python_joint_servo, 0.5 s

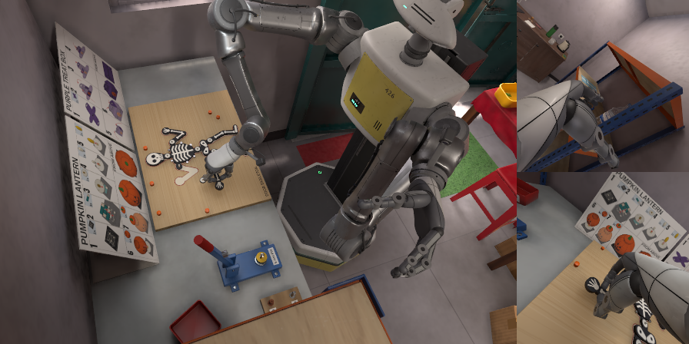R joints 98 44 -122 122 36 -66 132, 612 -99 69, 4 0 -100, 99 -17 4, 3, tips 18 38 122, 19 65 123, 7 48 68, -11 46 60. L joints 63 20 11 136 -23 -116 92, 555 379 575, 99 -14 -3, -14 -99 8, 104, tips 9 10 133, 25 -112 135, 7 -113 135, -11 -113 131. Torso joints 690. Base. Camera 899 433 1108, -34 -40 -85, -85 51 11
right.servo_j([1.706, 0.772, -2.122, 2.135, 0.628, -1.146, 2.297])
right.gripper.move(0.003)
right.move_thumb(0.018, 0.038, 0.122)
right.move_index(0.019, 0.065, 0.123)
right.move_middle(0.007, 0.048, 0.068)
right.move_ring(-0.011, 0.046, 0.060)
left.servo_j([1.102, 0.343, 0.189, 2.370, -0.410, -2.024, 1.614])
left.gripper.move(0.104)
left.move_thumb(0.009, 0.010, 0.133)
left.move_index(0.025, -0.112, 0.135)
left.move_middle(0.007, -0.113, 0.135)
left.move_ring(-0.011, -0.113, 0.131)
torso.move(0.690)
base.move(0.000, 0.000, 0.000)

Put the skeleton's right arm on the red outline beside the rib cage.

right.servo_j([1.699, 0.680, -2.041, 1.932, 1.044, -1.373, 2.551])
right.gripper.move(0.001)
right.move_thumb(0.018, 0.045, 0.119)
right.move_index(0.019, 0.058, 0.120)
left.servo_j([1.104, 0.344, 0.189, 2.370, -0.409, -2.025, 1.614])
torso.move(0.689)
